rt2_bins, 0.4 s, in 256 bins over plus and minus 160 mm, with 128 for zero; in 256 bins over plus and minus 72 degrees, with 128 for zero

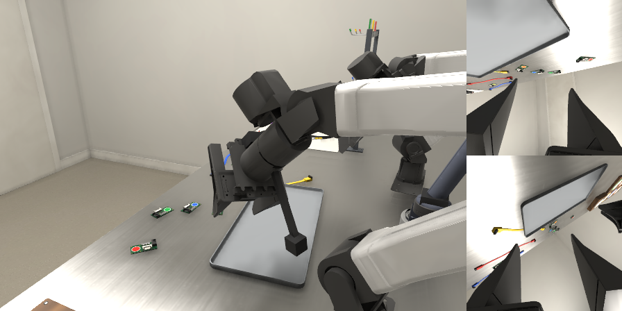R 199 -136 924, 40 68 -61, -46 73 51, 75. L 284 253 907, 68 -24 -69, 51 83 21, 75. Camera 18 665 1193, 51 -78 -35, -84 -54 -2

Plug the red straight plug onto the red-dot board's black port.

0 135 133 123 122 129 125 147 132 130 124 126 132 134 112
